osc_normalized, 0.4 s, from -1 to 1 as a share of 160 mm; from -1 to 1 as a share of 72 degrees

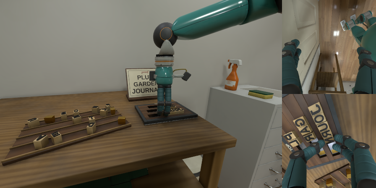R 386 -398 33, -2 0 -100, -65 76 1, 18, tips 0 -18 146, 12 20 147, -12 15 145. L 194 339 275, 1 0 -100, -50 -87 -1, 126, tips 0 75 145, 12 -74 147, -12 -74 147. Base. Head -46 16. Camera 169 -67 200, 67 -69 -27, -72 -70 0

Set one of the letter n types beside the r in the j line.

[0.000, 0.000, 0.000, 0.000, 0.000, 0.000, 0.60, 0.000, -0.015, -0.001, 0.000, 0.000, 0.000, 0.000, 0.007, 0.000, 0.000, 0.000, 0.000, 0.000, 0.000, 0.000, -1.00, 0.000, 0.000, 0.000, 0.000, 0.000, 0.000, 0.000, 0.000, 0.000, 0.000, 0.000, 0.000, 0.000, 0.000]
